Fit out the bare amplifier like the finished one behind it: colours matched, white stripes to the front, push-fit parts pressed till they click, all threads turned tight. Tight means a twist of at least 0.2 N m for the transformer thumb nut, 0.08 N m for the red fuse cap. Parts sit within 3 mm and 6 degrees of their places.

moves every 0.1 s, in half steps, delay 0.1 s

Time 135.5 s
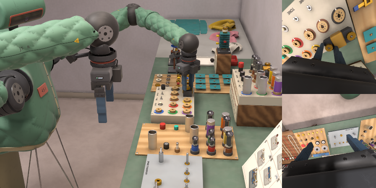C525 R476615471500600500508500600110e355577435 L551681648500600500574500567033e487617757

L499498502498402499500e504488491
L498500503500392500500
L498496503500388500500
L499498502500388500500e505488489
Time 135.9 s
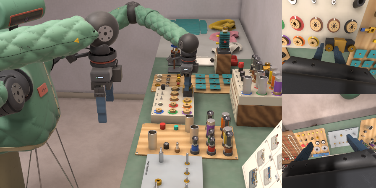C525 R475615471500600500508500600110e355577435 L551681648500600500510500600033e486615757

L499498502500390500500
L499496502500390500500
L497496500498390499500e503490492
L499496502498390499500
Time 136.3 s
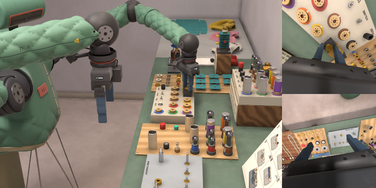C525 R476615471500600500508500600110e355577435 L551681648500600500437500578033e486612756

L498498503500388500500
L498498503500388500500e505488489
L499498502500388500500
L499496502498390499500e503484490
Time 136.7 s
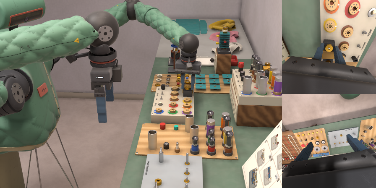C525 R476615471500600500508500600110e355576435 L551681648500600500401500511033e486608755

L499498502498388499500
L498496503500388500500
L496496502500388500500e505484486
L499498502500390500500
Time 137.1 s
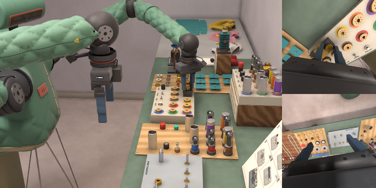C525 R476615471500600500508500600110e355577435 L551681648500600500422500438033e485605755

L499498502500388500500e504482488
L499498502500388500500
L498496503501388498500e503480485
L496498502500388500500
